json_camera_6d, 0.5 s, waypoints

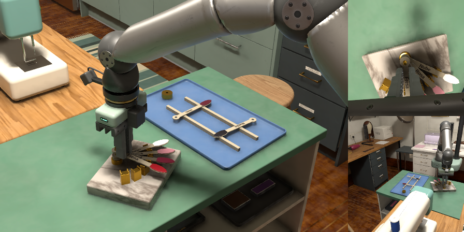R -104 71 976, -2 84 54, 51 -46 73, 10. Camera 1451, 1 -84 -54
{"arm": {"position": [-0.104, 0.071, 0.976], "rotation": [-0.861, -0.289, 0.419, 0.509, -0.459, 0.728], "gripper": 0.010}}

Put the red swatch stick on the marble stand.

{"arm": {"position": [-0.104, 0.077, 0.980], "rotation": [-0.861, -0.282, 0.424, 0.509, -0.464, 0.725], "gripper": 0.020}}
